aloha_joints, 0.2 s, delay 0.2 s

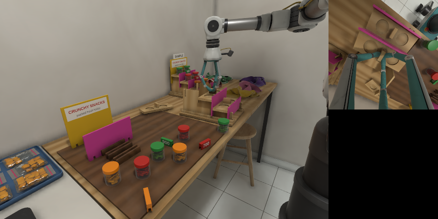R joints 57 72 -60 102 -102 92 114, 450 -384 132, -2 -4 -100, -5 100 -4, 7, tips 0 -16 199, 6 4 197, -6 4 197. Torso joints 412. Base. Camera 73 414 370, 62 -70 -36, -76 -65 -6
[0.999, 1.261, -1.051, 1.781, -1.780, 1.599, 1.995, 0.04, 0.000, -0.016, 0.199, 0.006, 0.004, 0.197, -0.006, 0.004, 0.197, 0.412, 0.000, 0.000, 0.000]

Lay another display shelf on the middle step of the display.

[0.997, 1.259, -1.052, 1.778, -1.781, 1.597, 1.993, 0.06, 0.000, -0.018, 0.199, 0.008, 0.005, 0.197, -0.008, 0.005, 0.197, 0.412, 0.000, 0.000, 0.000]
